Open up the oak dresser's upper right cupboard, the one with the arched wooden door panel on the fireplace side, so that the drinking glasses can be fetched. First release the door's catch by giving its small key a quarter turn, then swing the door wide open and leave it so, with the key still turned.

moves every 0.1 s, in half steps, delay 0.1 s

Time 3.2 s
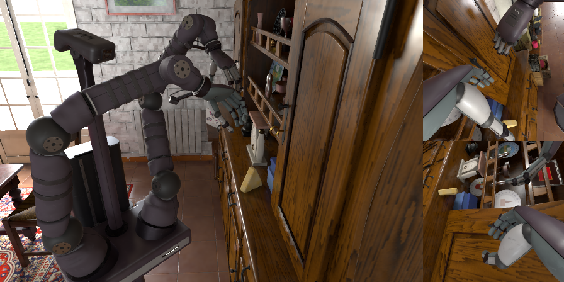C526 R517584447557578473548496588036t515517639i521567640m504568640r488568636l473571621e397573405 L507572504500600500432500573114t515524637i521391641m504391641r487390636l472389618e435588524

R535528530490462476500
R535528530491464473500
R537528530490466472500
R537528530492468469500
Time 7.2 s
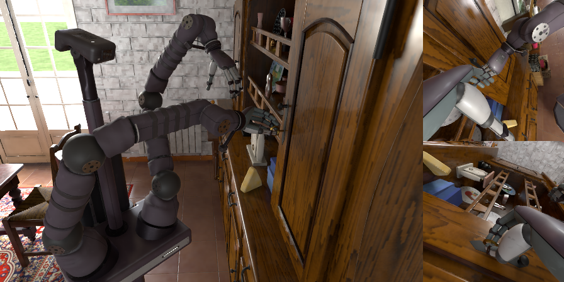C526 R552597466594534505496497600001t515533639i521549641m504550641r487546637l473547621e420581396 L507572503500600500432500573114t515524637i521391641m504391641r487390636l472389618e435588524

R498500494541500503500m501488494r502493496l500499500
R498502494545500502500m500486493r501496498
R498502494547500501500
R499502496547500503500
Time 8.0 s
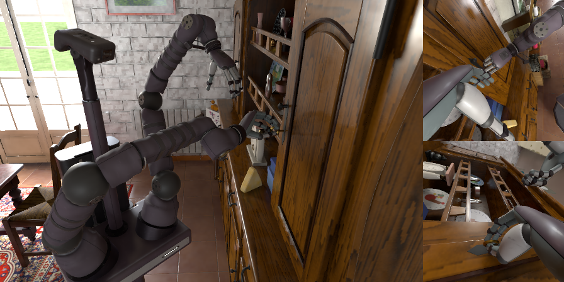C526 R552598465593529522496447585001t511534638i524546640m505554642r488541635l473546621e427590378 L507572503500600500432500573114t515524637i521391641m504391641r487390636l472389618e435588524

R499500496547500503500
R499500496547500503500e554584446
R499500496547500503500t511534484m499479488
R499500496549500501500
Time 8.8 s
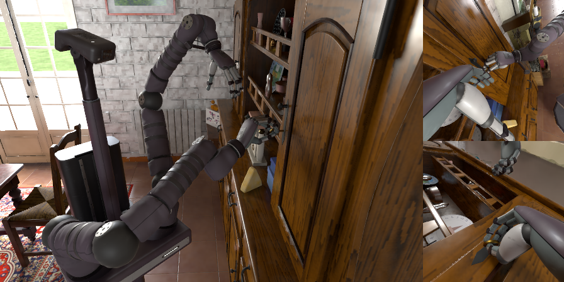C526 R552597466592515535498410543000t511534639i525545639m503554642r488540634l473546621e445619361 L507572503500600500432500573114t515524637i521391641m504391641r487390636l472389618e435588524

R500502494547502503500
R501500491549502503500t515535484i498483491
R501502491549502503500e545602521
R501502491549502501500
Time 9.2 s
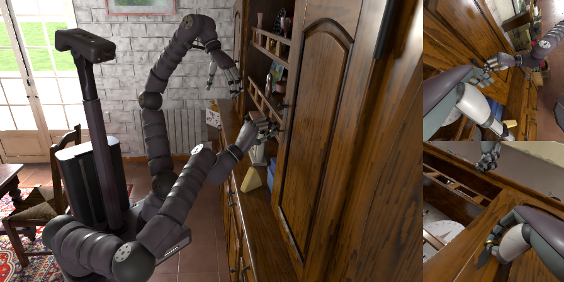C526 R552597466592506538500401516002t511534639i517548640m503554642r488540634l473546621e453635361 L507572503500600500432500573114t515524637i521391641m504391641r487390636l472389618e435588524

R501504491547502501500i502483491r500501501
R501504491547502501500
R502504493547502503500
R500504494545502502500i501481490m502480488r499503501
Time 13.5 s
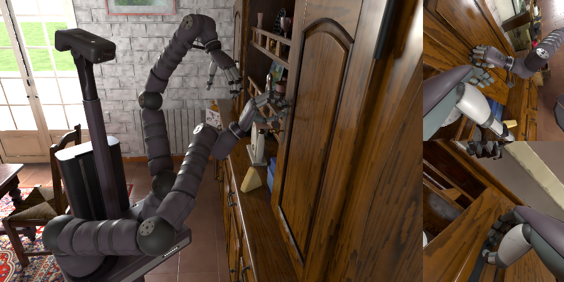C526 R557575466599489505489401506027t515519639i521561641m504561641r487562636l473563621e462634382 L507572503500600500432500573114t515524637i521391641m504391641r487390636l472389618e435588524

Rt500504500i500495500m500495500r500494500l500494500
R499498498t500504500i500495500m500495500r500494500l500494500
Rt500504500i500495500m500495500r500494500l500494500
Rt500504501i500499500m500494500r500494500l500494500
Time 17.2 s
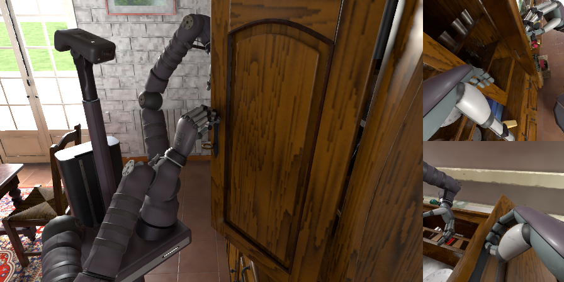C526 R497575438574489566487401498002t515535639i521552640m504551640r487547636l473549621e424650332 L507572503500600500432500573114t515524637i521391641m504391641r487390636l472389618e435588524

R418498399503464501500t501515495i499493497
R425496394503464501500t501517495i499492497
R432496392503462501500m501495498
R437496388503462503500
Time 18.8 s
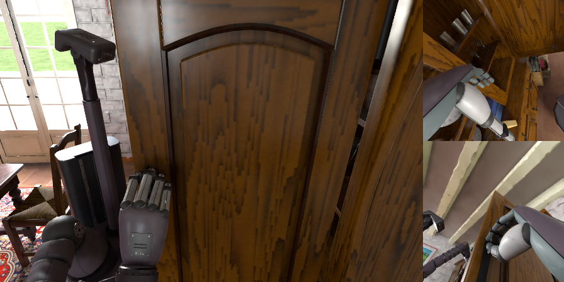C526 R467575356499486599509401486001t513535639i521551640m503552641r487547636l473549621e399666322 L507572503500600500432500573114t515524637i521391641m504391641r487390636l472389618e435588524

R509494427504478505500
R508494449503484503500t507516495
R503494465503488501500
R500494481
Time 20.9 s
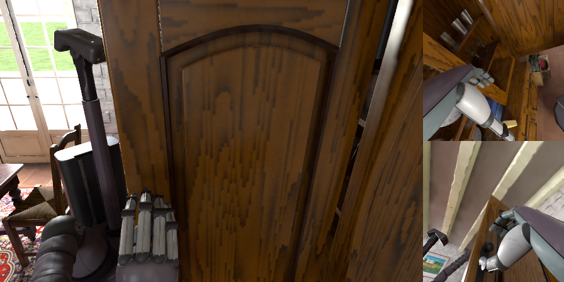C526 R469575332485484598515402486060t515504640i521579640m504580640r488580636l473582620e411655326 L507572503500600500432500573114t515524637i521391641m504391641r487390636l472389618e435588524

R467498452
R475498468
R486498484
hold
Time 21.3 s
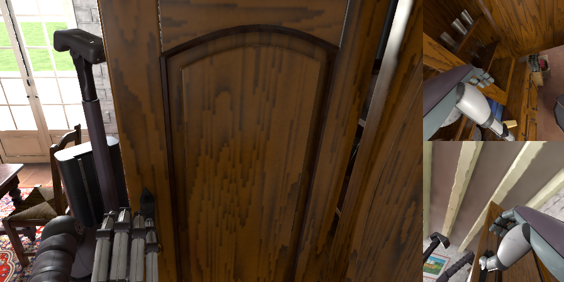C526 R464575323485484598515402486060t515504640i521579640m504580640r488581636l473583621e410650326 L507572503500600500432500573114t515524637i521391641m504391641r487390636l472389618e435588524

hold
R497498503
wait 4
R499498504
hold
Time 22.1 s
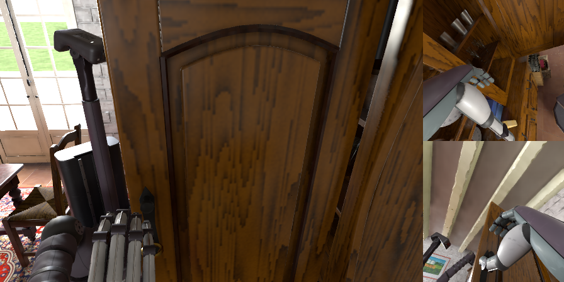C526 R464575323485484598515402486060t515504640i521579640m504580640r488581636l473583621e410650326 L507572503500600500432500573114t515524637i521391641m504391641r487390636l472389618e435588524

R499498504
hold
hold
hold
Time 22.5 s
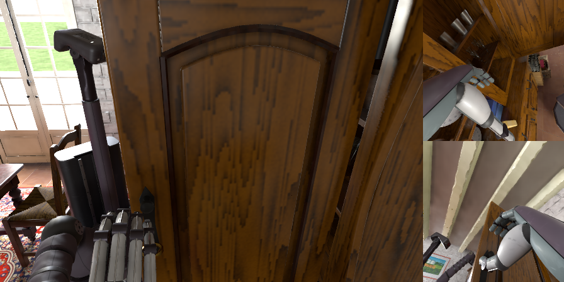C526 R464575323485484598515402486060t515504640i521579640m504580640r488581636l473583621e410650326 L507572503500600500432500573114t515524637i521391641m504391641r487390636l472389618e435588524

hold
hold
hold
hold
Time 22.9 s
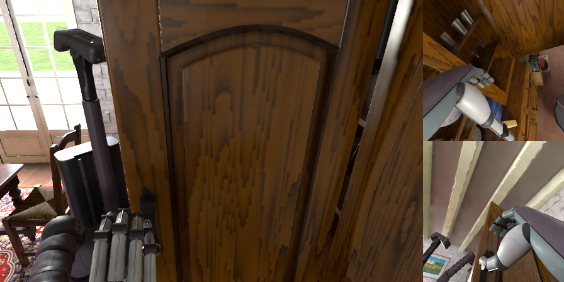C526 R464575323485484598515402486060t515504640i521579640m504580640r488581636l473583621e410650326 L507572503500600500432500573114t515524637i521391641m504391641r487390636l472389618e435588524

done
